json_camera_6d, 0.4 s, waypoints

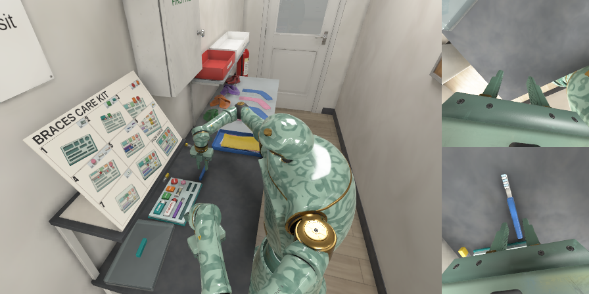R -96 107 1252, 0 80 60, 97 14 -19, 30. L -42 362 788, 1 79 62, 85 -34 41, 50. Base. Camera 887, 0 -80 -60
{"right": {"position": [-0.096, 0.107, 1.252], "rotation": [0.239, -0.585, 0.775, 0.971, 0.140, -0.194], "gripper": 0.030}, "left": {"position": [-0.042, 0.362, 0.788], "rotation": [-0.534, -0.516, 0.670, 0.845, -0.338, 0.414], "gripper": 0.050}, "base": [0.000, 0.000, 0.000]}

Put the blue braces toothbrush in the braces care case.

{"right": {"position": [-0.095, 0.111, 1.261], "rotation": [0.231, -0.586, 0.777, 0.973, 0.135, -0.187], "gripper": 0.030}, "left": {"position": [-0.042, 0.362, 0.788], "rotation": [-0.535, -0.515, 0.670, 0.845, -0.338, 0.414], "gripper": 0.050}, "base": [0.000, 0.000, 0.000]}
